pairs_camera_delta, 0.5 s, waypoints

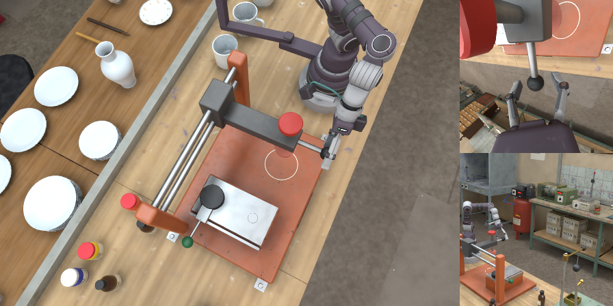R 207 0 636, -10 69 72, 30 -67 68, 56. Camera 849, -9 -33 -94

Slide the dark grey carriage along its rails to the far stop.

position x=+35 y=-25 z=-54 rotation rx=-1.4 ry=-4.5 rz=-13.0 grip=+36
